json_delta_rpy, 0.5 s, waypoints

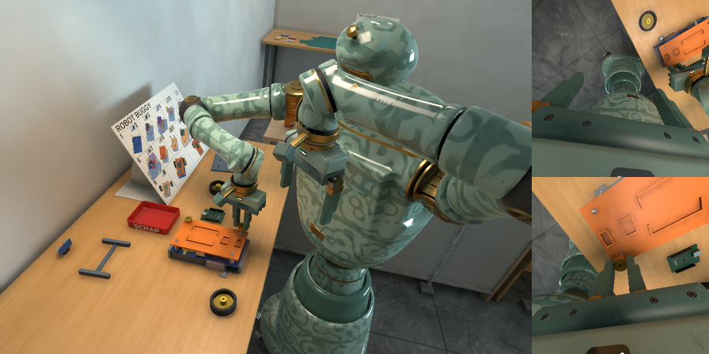R 333 -115 101, 0 0 -100, 49 -87 0, 20. L 333 103 350, 0 0 -100, 0 -100 0, 110. Base. Camera 683 445 728, -49 -66 -57, -84 54 9

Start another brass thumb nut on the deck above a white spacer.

{"right": {"position": {"x": -0.3, "y": -0.8, "z": -12.3}, "grip": 0.00}, "left": {"position": {"x": -0.1, "y": -0.2, "z": 0.0}}}
